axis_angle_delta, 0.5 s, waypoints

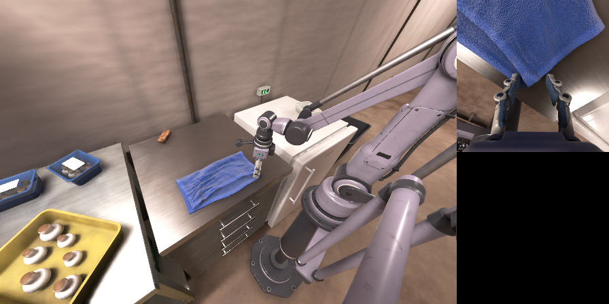R 276 40 25, 1 0 -100, 53 -85 0, 53. Camera 59 422 521, 52 -51 -69, -70 -72 0

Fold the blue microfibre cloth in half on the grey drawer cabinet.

gripper: 3.0
